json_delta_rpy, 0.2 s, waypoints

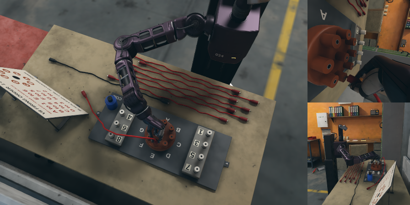R 547 -226 117, 76 12 -64, -18 98 -3, 4, tips 15 28 104, 13 51 105, 6 38 52, -9 36 47, -18 35 43. Base. Camera 854 -160 1178, -40 -10 -91, -22 98 -1

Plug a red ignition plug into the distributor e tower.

{"arm": {"position": {"x": -0.7, "y": 0.0, "z": -1.7}, "rotation": {"roll": 0.0, "pitch": 0.1, "yaw": 0.0}, "grip": 0.00, "thumb": {"thumb_x": 0.6, "thumb_y": 23.9, "thumb_z": -10.9}, "index": {"index_x": 5.1, "index_y": -24.5, "index_z": -11.3}, "middle": {"middle_x": 0.0, "middle_y": 0.0, "middle_z": -0.1}, "ring": {"ring_x": -0.3, "ring_y": -0.6, "ring_z": -0.4}, "little": {"little_x": 0.4, "little_y": 0.0, "little_z": 0.0}}, "base": {"forward": 0.1, "left": 0.1, "turn_left": 0.0}}
